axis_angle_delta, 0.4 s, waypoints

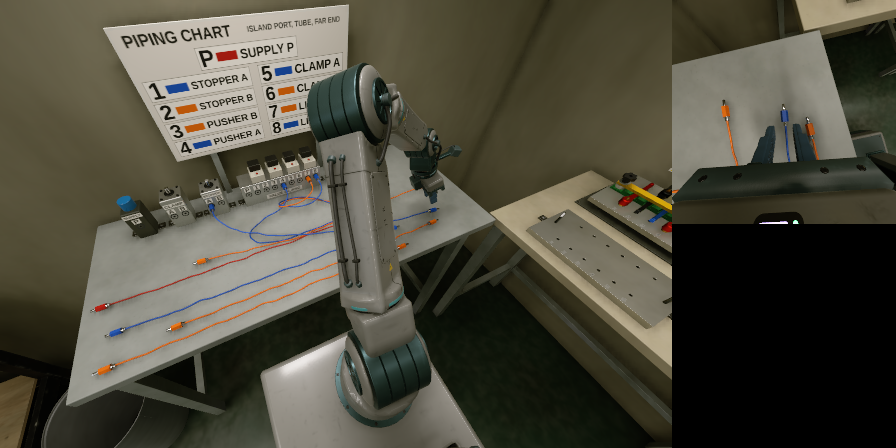R 419 -401 78, -7 -41 -91, -99 13 1, 25. Base. Head -24 49. Camera -5 118 638, 60 -27 -76, -41 -91 0

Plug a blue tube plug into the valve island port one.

position: -0.5 -2.2 -2.6; rotation: -0.61 -0.35 -0.71 0.9
base: 0.0 0.0 0.0
